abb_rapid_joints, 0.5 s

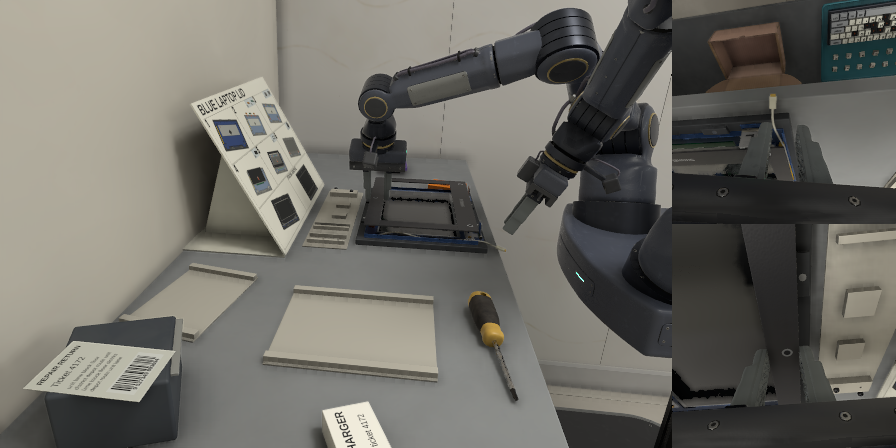R joints -53 75 -72 75 29 69 85, 549 -126 52, 0 -35 -94, 100 0 0, 28. L joints -9 26 45 142 -82 48 105, 302 36 63, 45 -10 -89, 23 97 1, 22. Torso joints 435. Base. Camera 496 910 396, 13 -92 -37, -99 -14 1
T_ROB_R: MoveAbsJ [-52.9,74.9,-72.1,74.7,28.8,69.4,85.5], vmax, fine, tool0;
T_ROB_R: g_MoveTo 27.8;
T_ROB_L: MoveAbsJ [-9.4,26.3,44.8,141.8,-81.7,47.6,105.5], vmax, fine, tool0;
T_ROB_L: g_MoveTo 21.8;
Set_torso [434.9];
Set_base [0.0,0.0,0.0];

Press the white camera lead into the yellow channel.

T_ROB_R: MoveAbsJ [-52.7,75.4,-71.4,75.6,29.4,68.0,85.4], vmax, fine, tool0;
T_ROB_R: g_MoveTo 20.0;
T_ROB_L: MoveAbsJ [-13.2,32.8,43.5,141.7,-88.0,51.0,114.7], vmax, fine, tool0;
